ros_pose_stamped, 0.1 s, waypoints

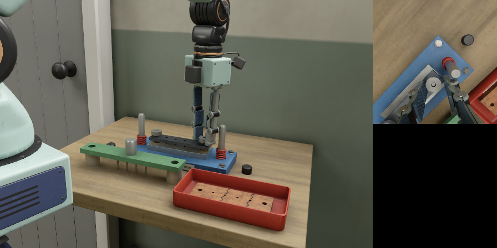R 480 -61 82, 0 -1 -100, -23 -97 1, 32. Base. Camera -134 -499 355, 74 59 -31, 63 -77 3
pose: {position: {x: 0.4800, y: -0.0615, z: 0.0825}, orientation: {x: 0.994, y: -0.113, z: 0.001, w: 0.003}}
gripper: {position: 0.0323}
base: {forward: 0.0000, left: 0.0000, turn_left: 0.000}

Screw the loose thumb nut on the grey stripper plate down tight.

pose: {position: {x: 0.4795, y: -0.0608, z: 0.0828}, orientation: {x: 0.992, y: -0.124, z: 0.001, w: 0.002}}
gripper: {position: 0.0000}
base: {forward: -0.0003, left: 0.0000, turn_left: 0.000}
